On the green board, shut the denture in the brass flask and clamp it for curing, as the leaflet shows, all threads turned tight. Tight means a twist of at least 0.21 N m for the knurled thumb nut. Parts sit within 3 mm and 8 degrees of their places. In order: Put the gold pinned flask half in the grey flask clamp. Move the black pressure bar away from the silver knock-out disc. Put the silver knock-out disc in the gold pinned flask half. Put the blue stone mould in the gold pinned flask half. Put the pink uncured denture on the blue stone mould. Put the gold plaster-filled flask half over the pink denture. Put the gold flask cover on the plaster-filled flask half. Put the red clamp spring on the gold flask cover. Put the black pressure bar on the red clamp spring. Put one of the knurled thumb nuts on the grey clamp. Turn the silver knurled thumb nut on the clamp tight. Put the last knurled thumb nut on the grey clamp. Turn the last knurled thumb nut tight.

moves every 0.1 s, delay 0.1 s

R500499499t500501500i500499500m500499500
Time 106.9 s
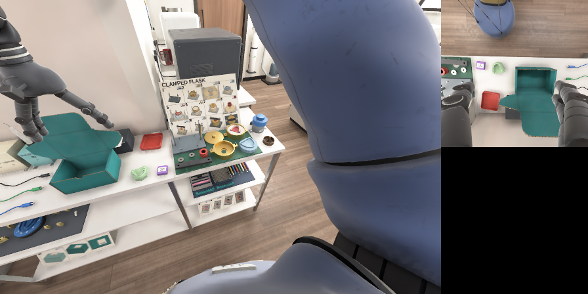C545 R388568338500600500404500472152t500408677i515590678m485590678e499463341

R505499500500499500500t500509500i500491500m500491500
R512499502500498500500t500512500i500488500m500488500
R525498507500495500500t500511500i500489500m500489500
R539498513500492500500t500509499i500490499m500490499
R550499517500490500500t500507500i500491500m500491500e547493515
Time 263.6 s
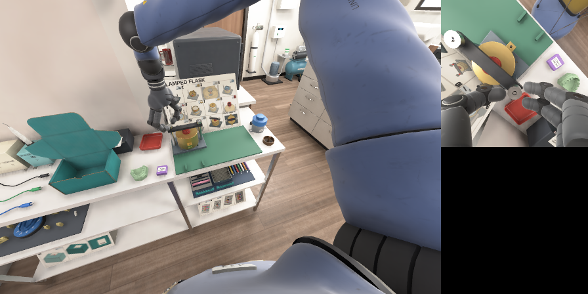C545 R440602387500600500455500411028t500474658i515524660m485525660e543479367

R499499498500450500500
R499498499500450501500e494485489
R500499499500451501500
R500498499501450500500
R499498498501451500500e490486488
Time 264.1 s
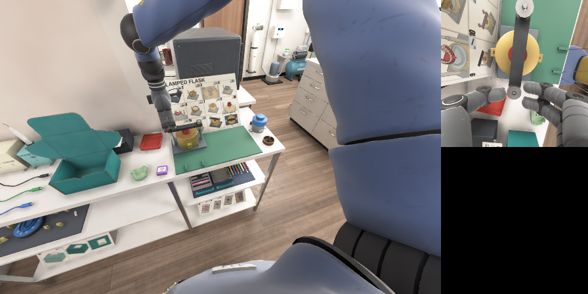C545 R440602387500600499546499411028t500474658i515524660m485525660e539471361

R499498498500451500500
R499499498500450500500
R499500499500451500500e489487487
R500500499500451500500
R500500499500450500500
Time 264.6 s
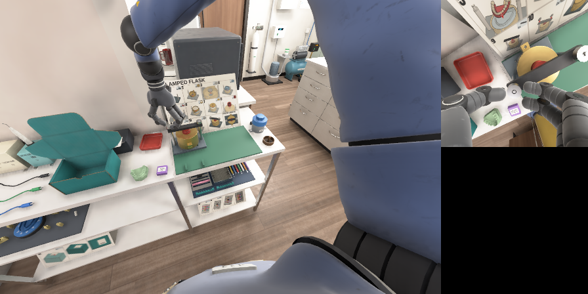C545 R440602387501600500600499493028t500474658i515524660m485525660e532460352

R499501499500450501500e488488487
R499501499500451501500
R499500498500451500500
R500500499500450500500
R499501499500450500500e484490485
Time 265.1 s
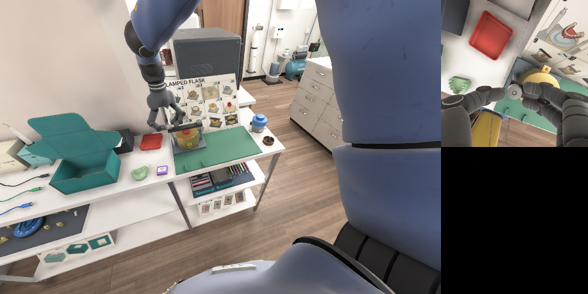C545 R440603387500600500571500570028t500474658i515524660m485525660e527455345

R500501499500451500500
R499500498500454500500
R500499499500471501500
R500499499500490501500
hold
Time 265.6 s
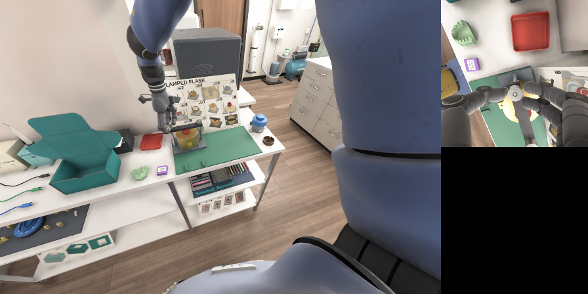C545 R441604387500600500497500600028t500474658i515524660m485525660e520450338

hold
Rt500504500i500496500m500496500
R499498498501502499500t500505500i500495500m500495500e503506507
R499499499501503500500t500505500e506508511
R499499500500503500500t500504500i500495500m500495500e507508512
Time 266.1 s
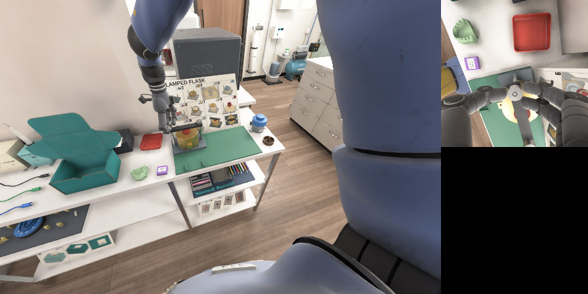C545 R440604387500600500498500600023t500476658i515522660m485522660e521450339

R499499499500504500500t500498500i500495500m500495500e506508512
R499499499500506500500m500495500e507510512
R499499499500510500500t500502498i500499499m500499499e511514517
R499500499500517500500t500508497i500497498m500497498e517520525
R499499498500531500500t500512495i500493496m500493496e526533538
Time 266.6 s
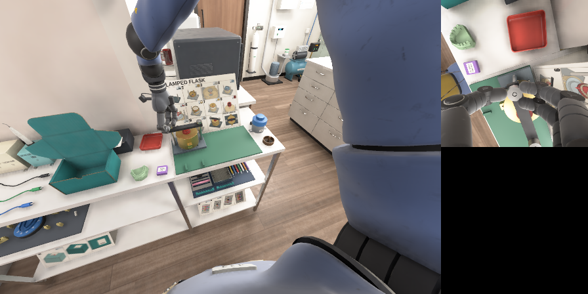C545 R440604387500600500513500599018t500477658i515517660m485517660e529456347

R500499499500542499500t500511495i500492496m500491495e523534535
R500499499500547499500t500511495i500489495m500489495
R500499499500549499500
R500499498500549500500
R500499498500548500500i500490495
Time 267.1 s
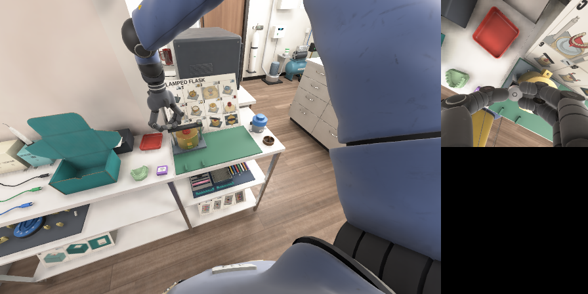C545 R440604387500600500581500559015t500479658i515517660m485517660e538469360

R500499499500548500500e506517513
R500499498500548500500
R500499498500548500500
R500499498500549500500e505517512
R500499498500548500500
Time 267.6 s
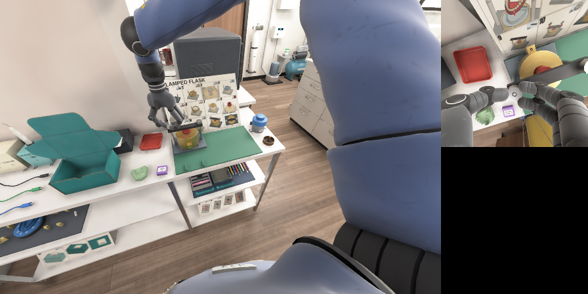C545 R440604387500600500598500482015t500479658i515516660m485517660e541476365

R500499498500548500500
R500499498500546500500e505516510
R500499498500543500500e501507504
R500499498500544500500
R500499498500547500500e503512507
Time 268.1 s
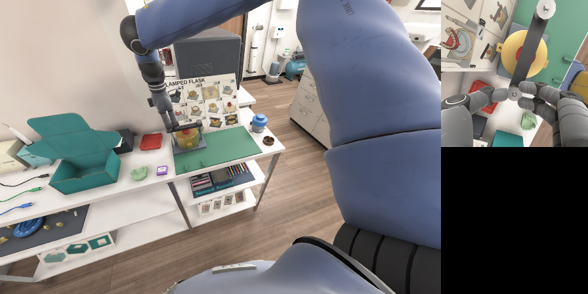C545 R440604387500600500549500413015t500479658i515516660m485517660e543483369

R500499498500548500500
R500499498501547500500
R500499498501548500500e502515508
R500499498500548500500
R500499498500548500500
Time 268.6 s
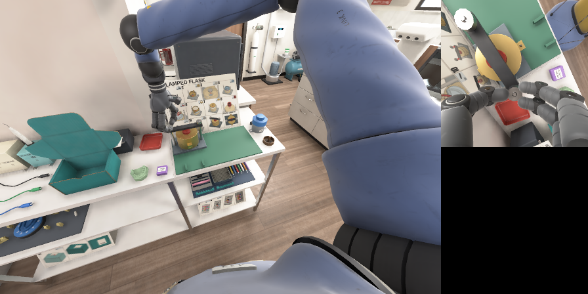C545 R440604387500600500462500407015t500479658i515516660m485517661e546490373

R500499498500548500500e501515507
R500499498500549500500
R500499498500549499500e499513506
R499499499500548499500
R499499499501548499500
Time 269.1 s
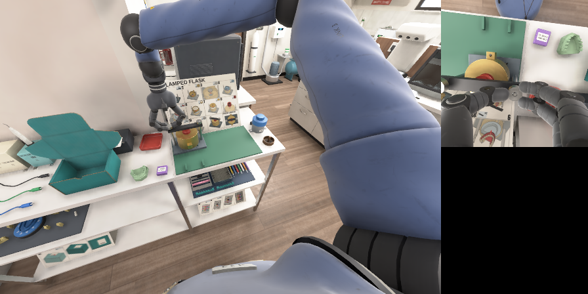C545 R440604387500600499404500473015t500479658i515517660m485517661e547497377

R499499499501547500500e500508503
R499499499500545500500e499494497
R500499499500545500500e498496498
R500499499500546500500
R500499499500537500500e500509504
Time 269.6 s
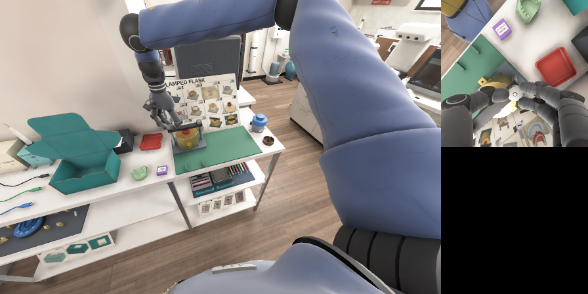C545 R440604387500600500423500564015t500479658i515517660m485517661e548500378

R500499499500518499500
hold
R500499499500500500500
hold
hold
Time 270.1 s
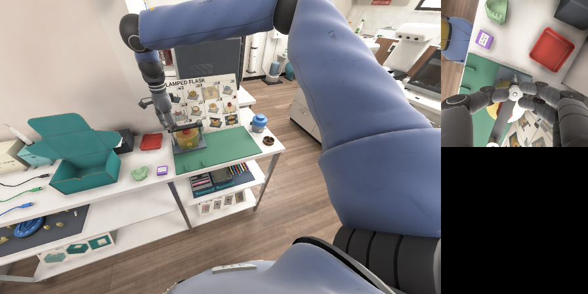C545 R440604387500600500442500581015t500479658i515517660m485517661e548501379

R500499499500498500500t500505498i500494497m500494497e497496498
R500499499500497500500t500499500i500499500m500499500e497491496
R499499499500497500500t500498500i500501500m500502500e496489495
R499499499500496499500t500497500i500503500m500503500e496491496
R499499499500492500500t500497500i500504500m500505500e498501500
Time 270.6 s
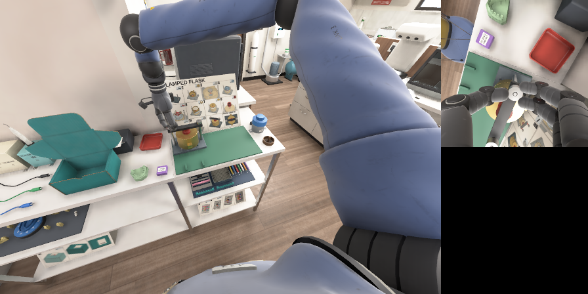C545 R440604387500600500440500580017t500478659i515518661m485518661e547497377

R500499500500487500500t500495501i500507500m500507500
R500499499500473500500t500497500
R499498498500458500500t500499500m500503500
R498499498500451500500m500501499e496489495
R498499499500451500500i500500499
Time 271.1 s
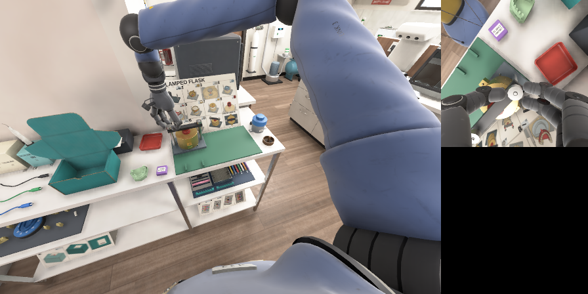C545 R440604387500600500413500549029t500473659i515525661m485525661e546495376

R499498499500451500500
R500499498500451500500e497488494
R500499499501451500500
R499498498501450500500e496486492
R499499498500451500500
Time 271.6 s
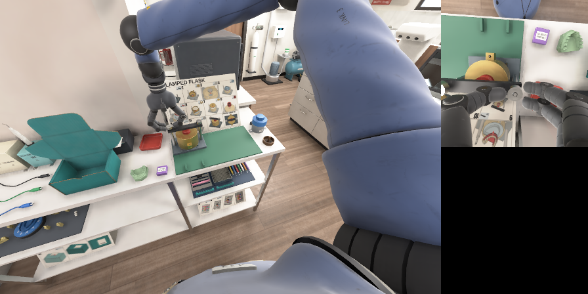C545 R440605387500600500413500451028t500474659i515525660m485525660e544486371

R499498499500452500500e495487492
R499499499500451500500
R499498499500451500500e494486491
R500499498500450500500
R500498499500451500500e494485490
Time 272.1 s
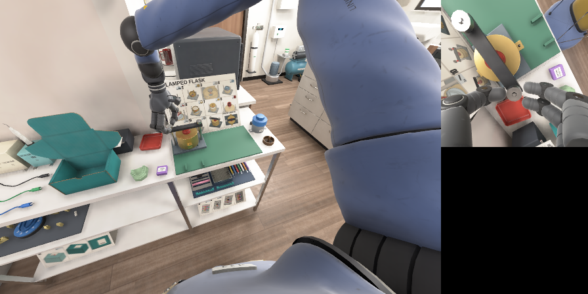C545 R440604387500600500477500403028t500474659i515525660m485525660e542479367

R500499499500451500500
R499498499500451500500
R499499498500451500500e492486489
R499498499500451501500
R499498499500451501500
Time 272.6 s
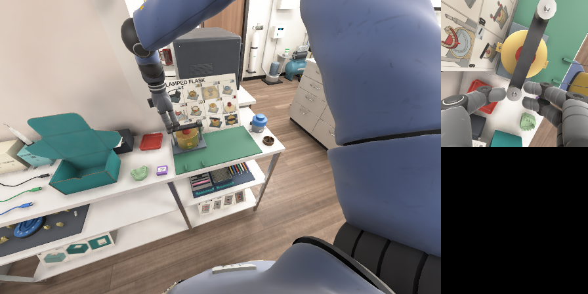C545 R440604387501600499564499423028t500474659i515525660m485525660e538471361

R499499499500452500500e490486487
R499499498501451500500
R499498498501450500500
R500498498500451500500e489487487
R500499499500452500500
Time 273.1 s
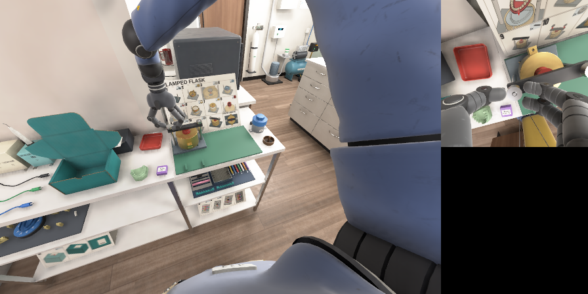C545 R440604387500600500600500506028t500474659i515525660m485525660e533462354

R499499499500452500500
R499498499500451501500e486488485
R499498499500451501500
R499498498500451500500
R500499499500451500500
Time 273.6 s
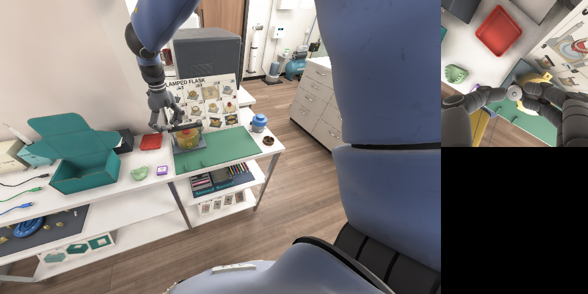C545 R440604387500600500548500588028t500474659i515525660m485525660e524453343

R500499499500455500500
R500499499500472500500
R499499499500490500500
hold
hold
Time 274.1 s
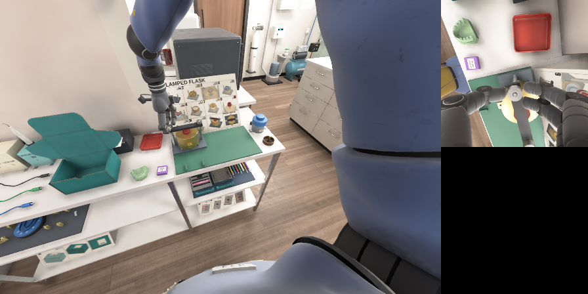C545 R440604387500600500496500600028t500474659i515525660m485525660e521451339

R500499498500502500500t500504500i500496500m500496500
R500499498500503500500t500505500m500495500e504505508
R499499499500503500500i500495500e507508511
R499499499500503500500t500499500i500495500m500495500e507509512
R500499499501503500500i500495500m500495500e507509511
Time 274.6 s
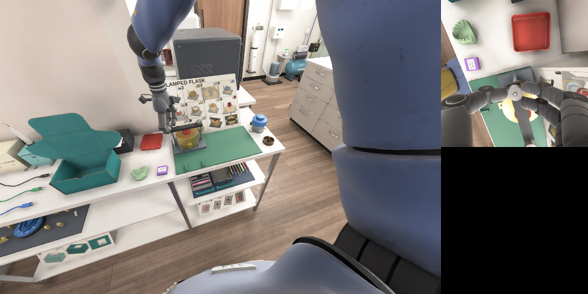C545 R440604387500600499500501600021t500477659i515520660m485520660e523453342

R499499499501505500500i500495500m500495500e508510512
R499499498500510500500i500499500m500495500e510514517
R499499498500518500500t500503499i500499499m500499499e516520525
R499500498500531500500t500508496i500496497m500496497e525534537
R500500499500542499500t500512494i500492496m500492495e523535535
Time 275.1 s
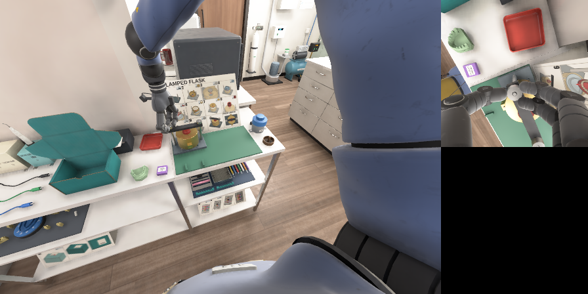C545 R440604387500600500523500597018t500477658i515517660m485517660e533462353

R500499499500548499500i500491496m500490495
R500499498500549499500t500511495i500490496m500490495
R500499498500549500500
R500499498500549500500m500490495
R500499498500549500500e506517513
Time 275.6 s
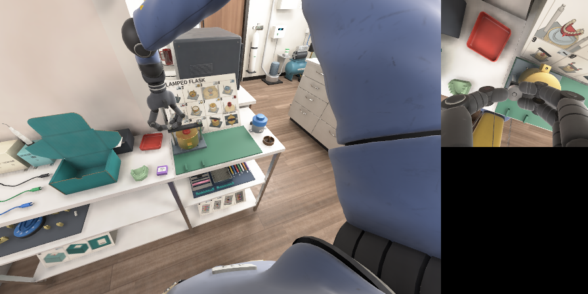C545 R440604387500600500590500544015t500478658i515516660m485516660e540473363

R500499498500548500500
R500499498500549500500
R500499498500549500500e505518512
R500499499500549500500
R500499499500548500500
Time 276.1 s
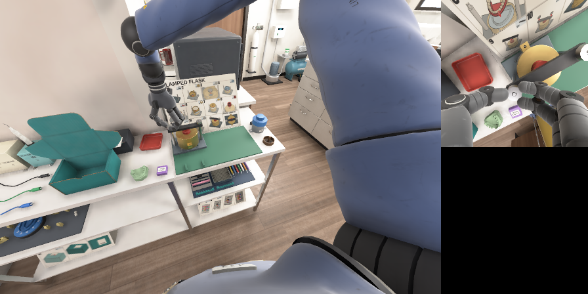C545 R440604387500600500593500464015t500478658i515516660m485516660e542479367

R500499499500546500500e502511506
R500500499500544500500e501506503
R500499499500545500500
R500499499500547500500
R500499499500548500500e503515509
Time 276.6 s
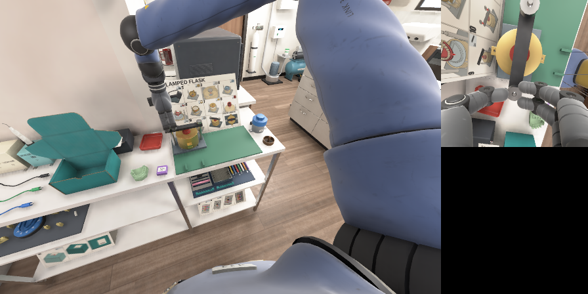C545 R440604387500600500533500406015t500478658i515516660m485516660e544485371

R500499499501548500500
R500499499501548500500
R500500499500548500500e502515507
R500500499500549500500
R500499499500549500500
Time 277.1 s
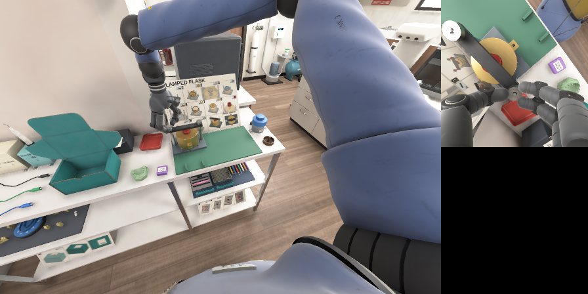C545 R440604387500600500446500416015t500479658i515516660m485516661e546492375

R500499499500549500500e501515507
R500499499500548499500
R500499499500549499500
R500499499501549500500e501512505
R500499499501548500500e499496498
